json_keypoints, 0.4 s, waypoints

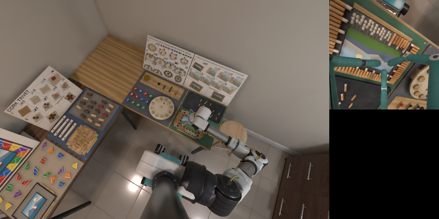R 409 -18 29, 3 21 -98, 12 97 21, 18, tips 0 -15 168, 14 8 167, -13 7 168. Camera 27 15 1178, 33 15 -93, 39 -92 0
{"arm": {"points": [406.0, -43.7, 145.8, 406.9, -36.6, 24.5, 411.3, 0.1, 32.6], "thumb": [0.0, -15.2, 167.5], "index": [13.5, 7.5, 167.2], "middle": [-13.3, 7.5, 167.6]}}

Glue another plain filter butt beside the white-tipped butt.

{"arm": {"points": [577.5, -56.7, 135.8, 573.9, -73.1, 15.5, 582.1, -35.8, 16.2], "thumb": [0.0, -14.7, 167.3], "index": [14.2, 7.7, 167.5], "middle": [-13.8, 7.7, 168.0]}}
